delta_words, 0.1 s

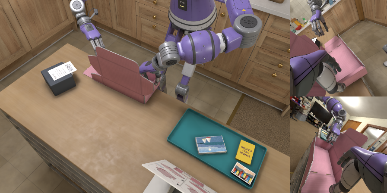R -219 751 864, 15 94 -31, 51 -34 -79, 62, tips 15 8 125, 21 86 126, 4 85 125, -12 87 122. L 26 770 692, 10 99 -6, 85 -12 -51, 34, tips 15 -22 124, 21 -71 126, 4 -72 126, -13 -72 121. Base. Camera 864, 0 79 62, 100 0 0

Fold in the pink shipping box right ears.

R left 36 down 8 tipaway 2 ccw 5 tipleft 6 close 1t500500500i500499500m500501500r500500500 L right 0 open 1t500500500i500500500m500500500r500500500 B500500500
